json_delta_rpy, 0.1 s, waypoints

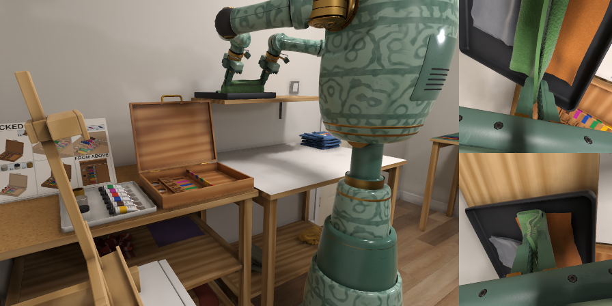R 628 -66 423, 51 -1 -86, -86 2 -51, 8. L 630 155 418, 50 0 -86, -86 2 -50, 8. Base. Camera -503 926 397, 80 -55 -23, -57 -82 0

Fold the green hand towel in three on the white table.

{"right": {"position": {"x": 11.8, "y": -1.7, "z": 11.6}, "rotation": {"roll": -0.3, "pitch": -0.5, "yaw": 0.0}, "grip": 0.06}, "left": {"position": {"x": 10.3, "y": -1.1, "z": 11.4}, "rotation": {"roll": -0.2, "pitch": 0.3, "yaw": -0.3}}, "base": {"forward": 0.2, "left": -0.4, "turn_left": 0.0}}
